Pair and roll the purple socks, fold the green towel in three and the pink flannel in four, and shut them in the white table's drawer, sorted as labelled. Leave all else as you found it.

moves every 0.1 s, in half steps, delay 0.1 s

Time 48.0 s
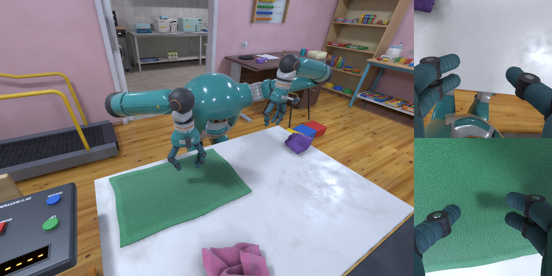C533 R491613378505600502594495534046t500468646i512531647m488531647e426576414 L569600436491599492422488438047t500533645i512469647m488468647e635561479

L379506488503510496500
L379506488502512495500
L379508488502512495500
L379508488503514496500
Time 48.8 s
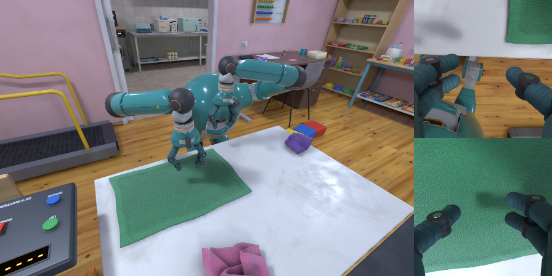C533 R491613378505600502594495534046t500468646i512531647m488531647e426576414 L515603430499600497412497453047t500533645i512469647m488468647e587557451

L380508490504512495500
L382508489504512495500
L380510490503512496500
L387512491503512496500
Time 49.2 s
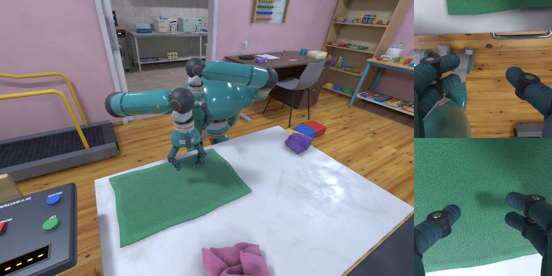C533 R491613378505600502594495534046t500468646i512531647m488531647e426576414 L489605428502600501408503461047t500533645i512469647m488468647e557560452

L402520490501510497500
L434536494501506497500
L464544496500504500500
L485530497
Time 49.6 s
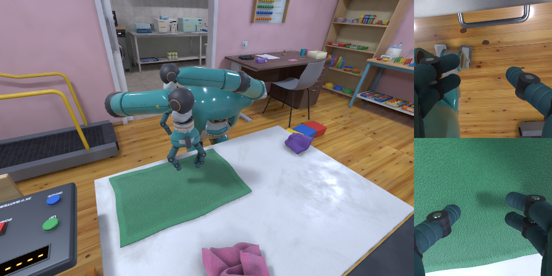C533 R491613378505600502594495534046t500468646i512531647m488531647e426576414 L473612427505600502406505466047t500533645i512469647m488468647e537567457

hold
hold
hold
hold
B501498501
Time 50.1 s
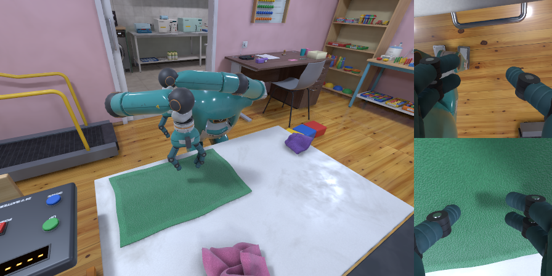C533 R491613378505600502594495534046t500468646i512531647m488531647e426576414 L473613427504600502406505467047t500533645i512469647m488468647e537567457

B501494501
B502490502
B504487504
B505483505
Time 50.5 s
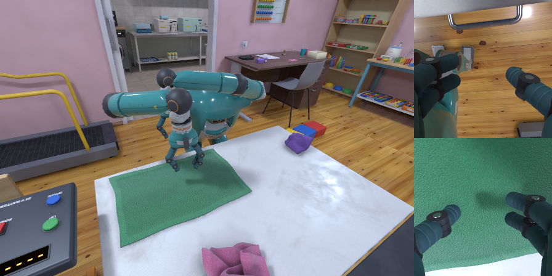C533 R489613375505600502594495534046t500468646i512531647m488531647e424576411 L470613424504600502406505466047t500533645i512469647m488468647e535567454

B506479505
B506476506
B507473507
B508470508
